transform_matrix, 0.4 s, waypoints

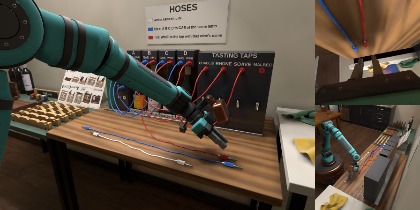R 760 -344 66, 3 -76 -65, 100 4 0, 25. Camera 99 -403 427, 86 41 -32, 42 -91 -3
matrix: -0.024 0.999 0.033 0.760 0.645 0.040 -0.763 -0.344 -0.763 0.003 -0.646 0.066; gripper: 0.025

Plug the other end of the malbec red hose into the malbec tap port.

matrix: 0.037 0.998 -0.042 0.763 0.642 -0.057 -0.765 -0.343 -0.766 0.001 -0.643 0.015
